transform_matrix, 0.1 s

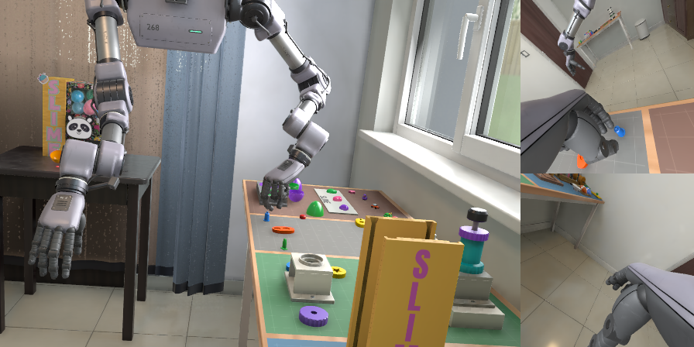R 610 -132 8, 0 0 -100, 100 0 0, 96, tips 15 -12 123, 26 105 124, 5 106 125, -16 106 122, -40 102 103. L 228 323 49, 0 0 -100, -51 86 0, 19, tips 15 -30 124, 22 -64 126, 5 -64 125, -11 -40 66, -27 -38 59. Base. Camera 1600 171 450, -97 7 -22, 5 99 10
right matrix: -0.001 1.000 0.000 0.610 1.000 0.001 0.001 -0.132 0.001 0.000 -1.000 0.008; gripper: 0.096; thumb: 0.015 -0.012 0.123; index: 0.026 0.105 0.124; middle: 0.005 0.106 0.125; ring: -0.016 0.106 0.122; little: -0.040 0.102 0.103
left matrix: -0.859 -0.512 -0.001 0.228 -0.512 0.859 0.003 0.323 -0.001 0.003 -1.000 0.049; gripper: 0.019; thumb: 0.015 -0.030 0.124; index: 0.022 -0.064 0.126; middle: 0.005 -0.064 0.125; ring: -0.011 -0.040 0.066; little: -0.027 -0.038 0.059
base: 0.000 0.000 0.000

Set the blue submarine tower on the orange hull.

left matrix: -0.859 -0.512 0.000 0.228 -0.512 0.859 0.003 0.313 -0.001 0.002 -1.000 0.049; gripper: 0.018; ring: -0.011 -0.040 0.067
